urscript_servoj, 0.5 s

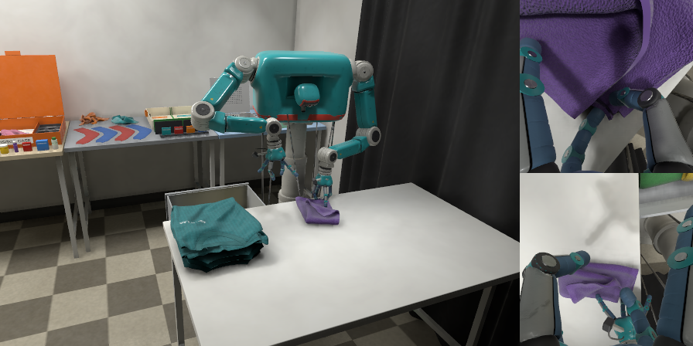R joints 44 46 -78 126 46 -78 -48, 286 -147 971, 8 12 -99, -74 67 2, 50, tips 0 -32 123, 92 0 112, 0 32 123, -95 0 110. L joints 6 17 -61 99 9 -78 150, 234 76 815, 13 -10 -99, -5 -99 9, 12, tips 0 13 120, 83 0 118, 0 -12 120, -84 0 117. Torso joints 657. Base. Camera 1773 -472 1615, -91 15 -39, 15 99 3
servoj([0.7668, 0.7965, -1.3575, 2.2048, 0.8017, -1.3695, -0.8388]) # right
rq_move(154) # right
set_thumb([0.000, -0.032, 0.123]) # right
set_index([0.092, 0.000, 0.112]) # right
set_middle([0.000, 0.032, 0.123]) # right
set_ring([-0.095, 0.000, 0.110]) # right
servoj([0.1005, 0.2914, -1.0588, 1.7216, 0.1580, -1.3659, 2.6192]) # left
rq_move(232) # left
set_thumb([0.000, 0.013, 0.120]) # left
set_index([0.083, 0.000, 0.118]) # left
set_middle([0.000, -0.012, 0.120]) # left
set_ring([-0.084, 0.000, 0.117]) # left
set_torso([0.657])
set_base([0.000, 0.000, 0.0000])

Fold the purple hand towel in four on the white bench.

set_index([0.096, 0.000, 0.108]) # right
set_ring([-0.097, 0.000, 0.108]) # right
servoj([0.1006, 0.2913, -1.0589, 1.7207, 0.1577, -1.3654, 2.6193]) # left
rq_move(198) # left
set_thumb([0.000, 0.021, 0.124]) # left
set_index([0.096, 0.000, 0.108]) # left
set_middle([0.000, -0.020, 0.123]) # left
set_ring([-0.096, 0.000, 0.109]) # left
set_base([0.000, 0.000, 0.0001])
